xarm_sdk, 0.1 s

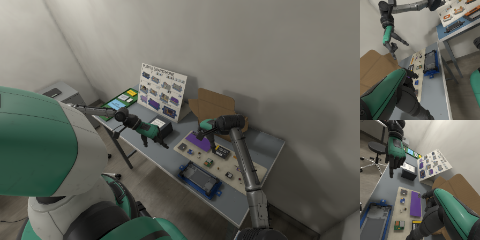R 488 -7 185, -3 8 -100, 33 94 6, 72, tips 15 -12 123, 15 106 124, 6 44 75, -10 40 66, -21 39 59. L 350 195 121, 6 -11 -99, -48 87 -13, 72, tips 15 12 123, 15 -106 124, 6 -44 75, -10 -40 67, -21 -39 60. Base. Camera 124 -321 760, 45 58 -67, 70 -70 -14
right.set_servo_cartesian([487.5, -6.6, 184.9, 176.3, -3.1, 161.2])
right.set_gripper_position(638)
right.move_thumb(15.1, -12.3, 123.0)
right.move_index(15.4, 105.6, 123.8)
right.move_middle(6.4, 43.9, 74.5)
right.move_ring(-9.9, 40.1, 66.3)
right.move_little(-21.1, 39.4, 59.3)
left.set_servo_cartesian([350.4, 194.6, 121.4, -172.7, 0.0, -151.4])
left.set_gripper_position(637)
left.move_thumb(15.1, 12.3, 123.0)
left.move_index(15.3, -105.6, 123.7)
left.move_middle(6.3, -43.8, 74.5)
left.move_ring(-10.0, -39.8, 66.6)
left.move_little(-21.5, -38.6, 60.1)
base.move(0.0, 0.0, 0.0)

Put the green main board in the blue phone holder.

right.set_servo_cartesian([482.3, -9.2, 138.7, 178.5, -1.6, 171.9])
right.set_gripper_position(633)
right.move_thumb(14.9, -12.0, 123.1)
right.move_index(15.5, 105.7, 124.1)
right.move_middle(6.4, 43.9, 74.4)
right.move_ring(-9.8, 39.9, 66.9)
right.move_little(-20.8, 39.5, 59.2)
left.set_servo_cartesian([350.7, 194.5, 121.6, -172.7, 0.0, -151.4])
left.set_gripper_position(636)
left.move_thumb(15.0, 12.0, 123.1)
left.move_index(15.5, -105.7, 124.1)
left.move_middle(6.3, -43.7, 74.8)
left.move_ring(-10.0, -40.0, 66.2)
left.move_little(-21.3, -38.6, 60.1)
